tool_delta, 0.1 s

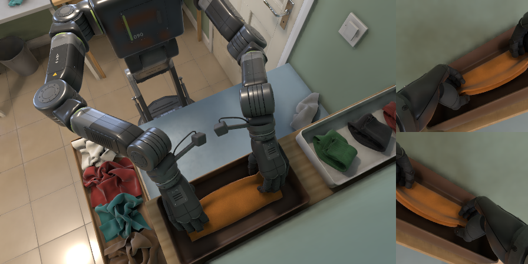R -17 652 67, 21 97 -8, 40 -16 -90, 31, tips 15 24 124, 21 70 125, 4 70 125, -12 68 121, -28 70 109. L 138 651 142, -7 97 -22, -45 16 88, 30, tips 15 -24 124, 21 -69 125, 4 -70 125, -12 -69 121, -28 -68 109. Base. Camera 1043, -3 92 40, 100 3 0

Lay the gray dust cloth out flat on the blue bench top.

R500498497502500499498t500501500i500499500m500500500r500502500l500501500 L500503498498499501498t500499500i501500500m500500500r500498500l500497500 B500500500
